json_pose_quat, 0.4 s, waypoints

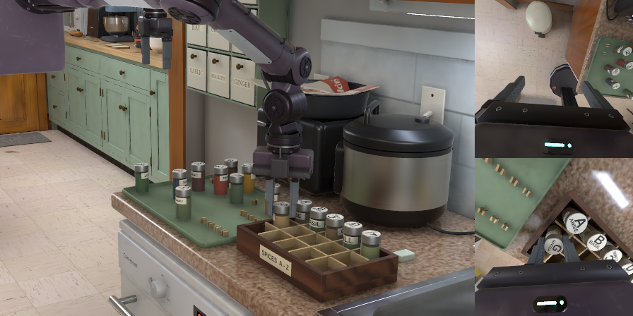R 433 -432 81, 0 0 -100, 68 -74 0, 32. L 510 241 292, 0 0 -100, 0 -100 0, 110. Base. Camera -370 -1468 527, 54 80 -25, 83 -55 1
{"right": {"position": [0.433, -0.432, 0.081], "rotation": [0.000, -0.932, -0.363, 0.000], "gripper": 0.032}, "left": {"position": [0.510, 0.241, 0.292], "rotation": [0.001, -1.000, 0.000, 0.001], "gripper": 0.110}, "base": [0.000, 0.000, 0.000]}

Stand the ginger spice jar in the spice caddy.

{"right": {"position": [0.435, -0.434, 0.078], "rotation": [0.001, -0.932, -0.361, 0.000], "gripper": 0.022}, "left": {"rotation": [0.000, -1.000, 0.000, 0.000]}}
